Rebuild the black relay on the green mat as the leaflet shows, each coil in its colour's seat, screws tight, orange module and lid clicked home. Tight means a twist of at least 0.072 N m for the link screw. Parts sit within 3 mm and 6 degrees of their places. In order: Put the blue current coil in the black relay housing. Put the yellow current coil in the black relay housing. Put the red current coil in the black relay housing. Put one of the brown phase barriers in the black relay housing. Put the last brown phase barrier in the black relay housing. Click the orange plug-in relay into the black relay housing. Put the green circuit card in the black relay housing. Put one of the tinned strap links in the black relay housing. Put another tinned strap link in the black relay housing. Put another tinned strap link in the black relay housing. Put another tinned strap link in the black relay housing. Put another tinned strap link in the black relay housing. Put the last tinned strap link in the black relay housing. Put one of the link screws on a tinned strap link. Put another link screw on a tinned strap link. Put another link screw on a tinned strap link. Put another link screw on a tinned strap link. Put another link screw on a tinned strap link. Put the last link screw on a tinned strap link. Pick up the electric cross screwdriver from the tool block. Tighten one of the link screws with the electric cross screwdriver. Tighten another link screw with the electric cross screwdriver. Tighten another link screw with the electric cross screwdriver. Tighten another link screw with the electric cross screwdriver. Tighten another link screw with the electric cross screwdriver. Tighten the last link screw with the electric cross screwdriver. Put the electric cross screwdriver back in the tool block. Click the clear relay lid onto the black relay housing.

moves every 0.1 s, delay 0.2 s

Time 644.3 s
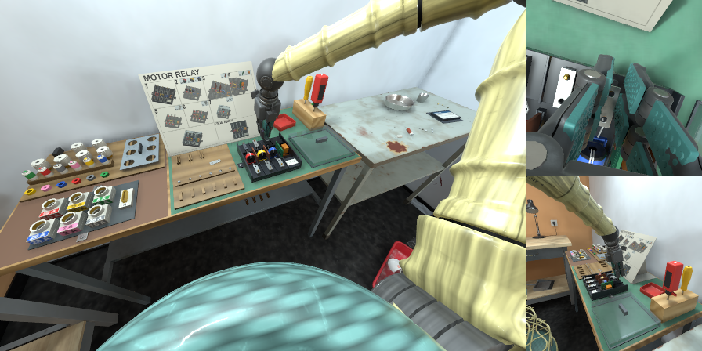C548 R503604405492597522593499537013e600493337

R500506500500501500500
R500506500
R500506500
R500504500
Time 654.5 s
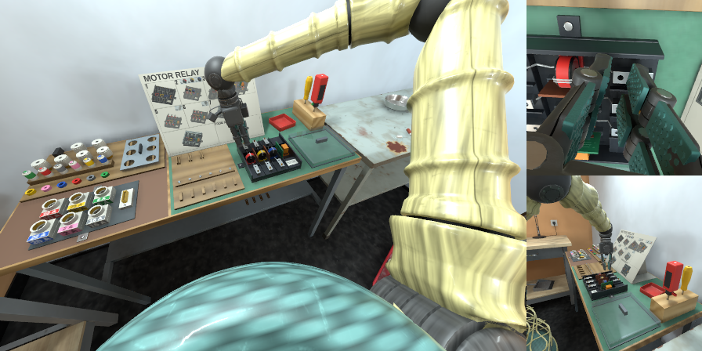C548 R480602386518598500495500600018e580506354

R488500483500518504500
R488500484500518504500
R488501484501517504500e498495497
R488501484501517504500
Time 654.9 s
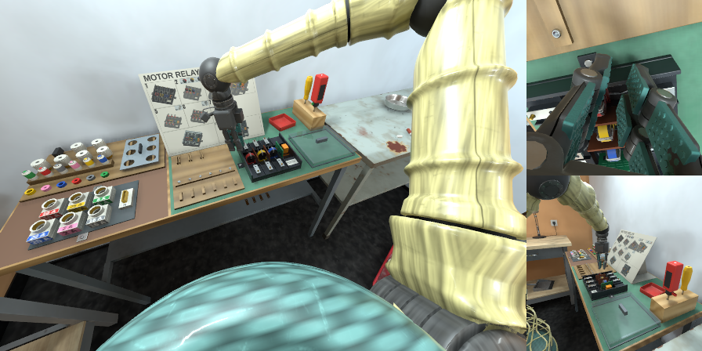C548 R476602380513599497519500598018e578504353

R488502484501517504500
R488503485501517504500
R489505486502516503500
R491507488502515503500e495494497
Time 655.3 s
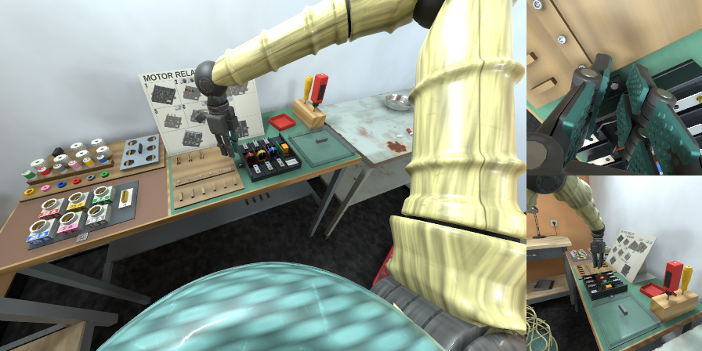C548 R470603372506600497546500589018e575499351

R494510490501512503500
R496511494500508502500
R498510497500504501500
R499509499
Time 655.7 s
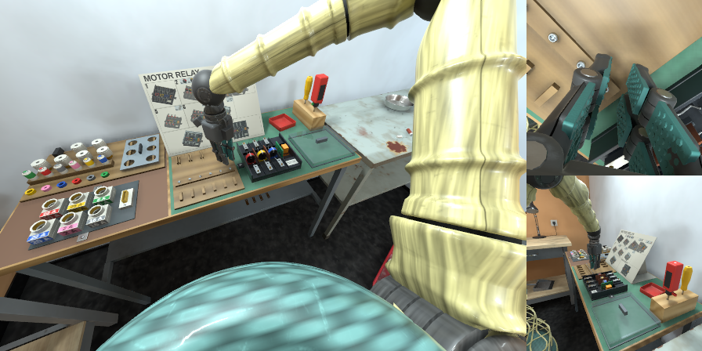C548 R467607368502600498562500579018e573498350

hold
R500502500
hold
hold
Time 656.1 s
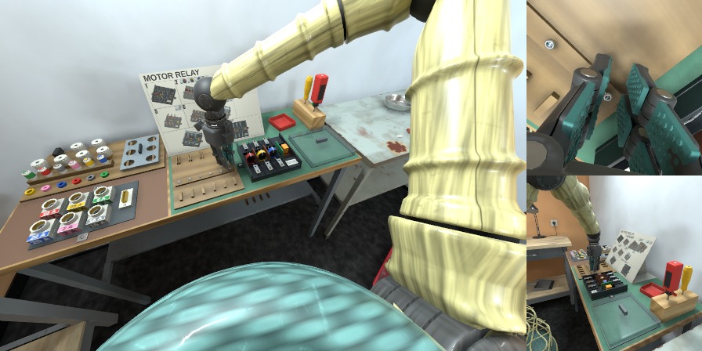C548 R467609368502600498562500578018e572498351

R499507500
R499512500
R499511500
R500505500
Re502502501
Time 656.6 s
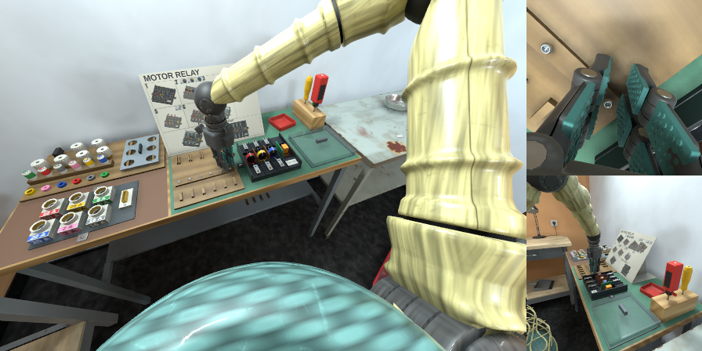C548 R467613368502600498562500578018e571499352

hold
hold
R499500499501501500482
hold
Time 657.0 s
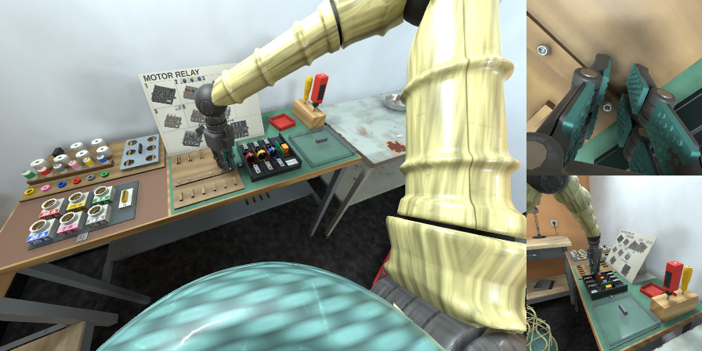C548 R467613368502600498562500578018e571500352

R500500500500500500500
hold
hold
hold
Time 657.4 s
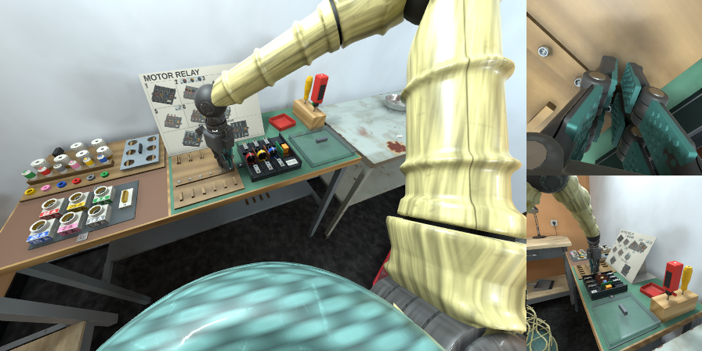C548 R467613368502600499563500578008e571499352

R500496500
R500492500
R500488500
R500485501500501500500e506497497
R504482507500505500500
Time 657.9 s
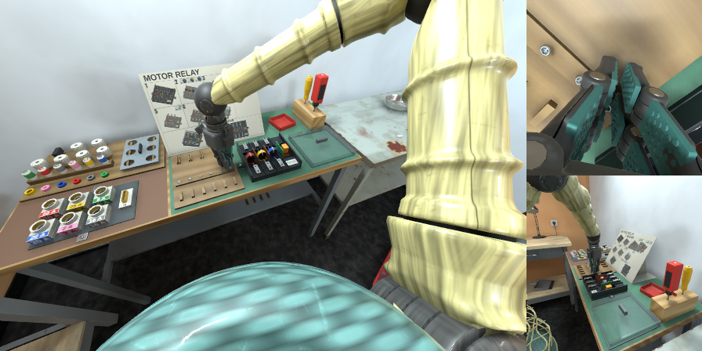C548 R467611368502600499563500578008e572498351

R509482515500510500500
R514485524500514500500
R518490532500517500500e513499496
R519495535500519500500e513502498
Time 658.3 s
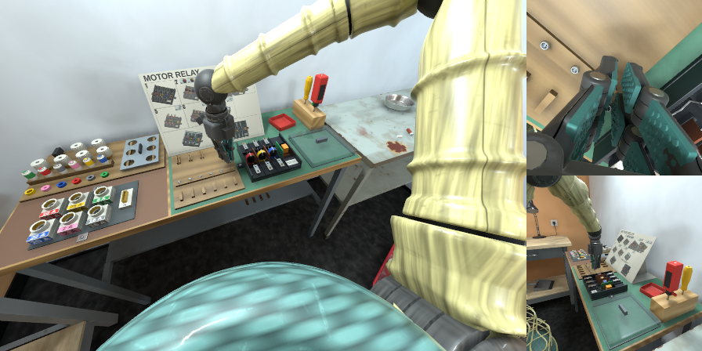C548 R470604373501600499571500571008e576496348

R520498535501519500500e510502499
R518500531501517500500
R515502527501515500500
R510506519501510500500
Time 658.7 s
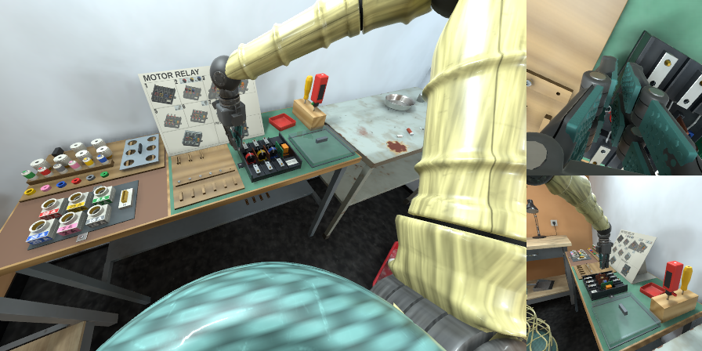C548 R478602387501600499587500549008e581497348

R506509511500506499500
R503506505
hold
hold
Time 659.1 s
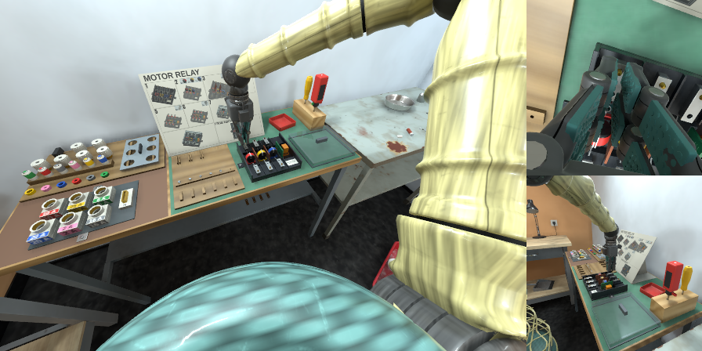C548 R482605395501600499593500536008e581498348

hold
hold
hold
R500502500499500505500
R501504500497500509500e524516505
